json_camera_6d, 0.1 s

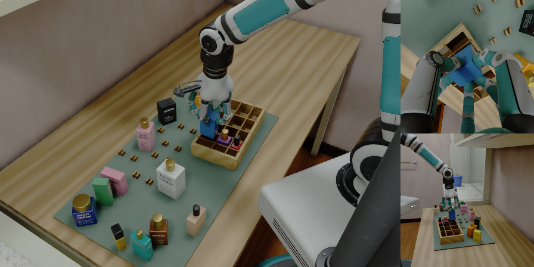R 29 -53 991, -5 66 75, 45 -65 61, 24, tips 0 -23 146, 26 -8 145, 9 16 144, -8 16 144, -28 -9 146. Base. Camera 1545, 1 -73 -69
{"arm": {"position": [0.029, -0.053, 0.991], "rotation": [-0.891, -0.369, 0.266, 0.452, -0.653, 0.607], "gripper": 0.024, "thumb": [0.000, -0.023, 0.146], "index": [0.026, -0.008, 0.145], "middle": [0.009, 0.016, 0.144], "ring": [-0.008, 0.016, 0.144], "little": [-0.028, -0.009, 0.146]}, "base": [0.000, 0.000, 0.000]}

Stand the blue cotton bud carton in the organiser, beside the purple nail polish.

{"arm": {"position": [0.029, -0.053, 0.991], "rotation": [-0.892, -0.367, 0.264, 0.450, -0.654, 0.609], "gripper": 0.009, "thumb": [0.000, 0.003, 0.129], "index": [-0.009, 0.004, 0.121], "middle": [0.013, -0.011, 0.131], "ring": [-0.011, -0.014, 0.128], "little": [0.007, 0.000, 0.123]}, "base": [0.000, 0.000, 0.000]}
